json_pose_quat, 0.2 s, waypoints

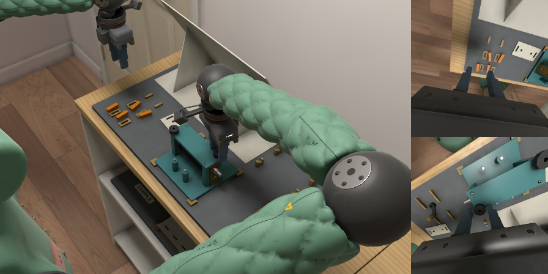R 589 26 127, 2 -1 -100, 18 98 0, 34. L 542 419 170, 0 -1 -100, 5 -100 1, 34. Camera 109 -620 1033, 39 56 -73, 82 -57 -1
{"right": {"position": [0.589, 0.026, 0.127], "rotation": [0.008, 0.088, 0.996, -0.003], "gripper": 0.034}, "left": {"position": [0.542, 0.419, 0.170], "rotation": [0.003, 1.000, 0.024, -0.001], "gripper": 0.034}}

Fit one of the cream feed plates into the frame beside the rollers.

{"right": {"position": [0.588, 0.015, 0.148], "rotation": [0.008, 0.031, 0.999, -0.003]}, "left": {"position": [0.549, 0.397, 0.156], "rotation": [0.004, 1.000, 0.017, -0.001], "gripper": 0.074}}
